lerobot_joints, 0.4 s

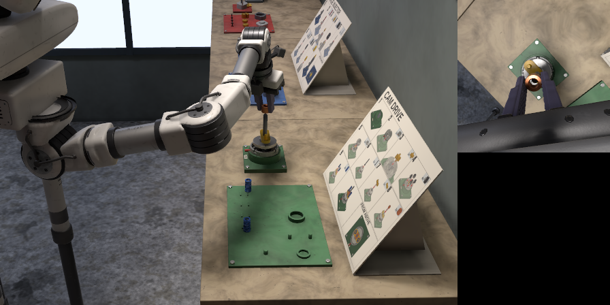R joints 0 102 -79 90 -82 83 16, 629 456 1054, 7 31 -95, 97 -24 -1, 23. Torso joints 626. Base. Camera 924 -1001 1734, -23 84 -49, 97 26 -1
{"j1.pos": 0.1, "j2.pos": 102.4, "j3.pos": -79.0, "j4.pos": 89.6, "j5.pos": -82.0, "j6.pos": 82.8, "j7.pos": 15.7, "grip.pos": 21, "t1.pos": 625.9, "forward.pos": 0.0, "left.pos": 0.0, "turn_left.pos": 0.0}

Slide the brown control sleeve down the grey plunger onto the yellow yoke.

{"j1.pos": 0.3, "j2.pos": 101.8, "j3.pos": -79.5, "j4.pos": 90.1, "j5.pos": -82.6, "j6.pos": 82.2, "j7.pos": 15.9, "grip.pos": 15, "t1.pos": 626.0, "forward.pos": 0.0, "left.pos": 0.0, "turn_left.pos": 0.0}
